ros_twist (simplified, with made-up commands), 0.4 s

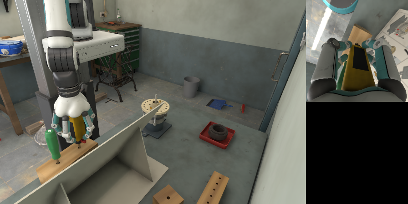R 372 -277 987, -1 0 -100, 90 -43 -1, 49, tips 0 -34 147, 31 -10 147, 19 26 147, -19 26 147, -33 -10 147. Base. Camera 852 -571 1408, -46 73 -50, 83 55 4

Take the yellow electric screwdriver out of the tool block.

twist: {linear: {x: -0.001, y: 0.000, z: 0.001}, angular: {x: 0.00, y: 0.00, z: 0.00}}
gripper: {position: 0.026}
thumb: {thumb_x: 0.000, thumb_y: 0.058, thumb_z: -0.038}
index: {index_x: -0.077, index_y: 0.024, index_z: -0.054}
middle: {middle_x: -0.047, middle_y: -0.066, middle_z: -0.055}
ring: {ring_x: 0.047, ring_y: -0.064, ring_z: -0.054}
little: {little_x: 0.077, little_y: 0.024, little_z: -0.057}
cmd_vel: {linear: {x: 0.000, y: 0.000}, angular: {z: 0.000}}
